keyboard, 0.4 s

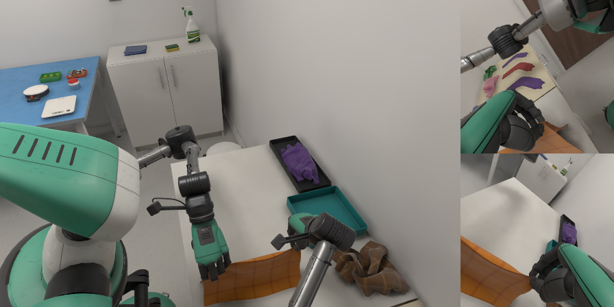R 137 673 444, 0 100 0, -19 0 98, 0, tips 17 45 122, 22 56 126, 4 52 124, -13 49 122, -27 51 109. L -94 673 384, 0 100 -1, -28 1 96, 0, tips 16 -45 121, 22 -57 125, 5 -55 124, -13 -52 122, -28 -54 109. Base. Camera 802, -3 63 78, 100 5 0

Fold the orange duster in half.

R> d1 r16 L> r16
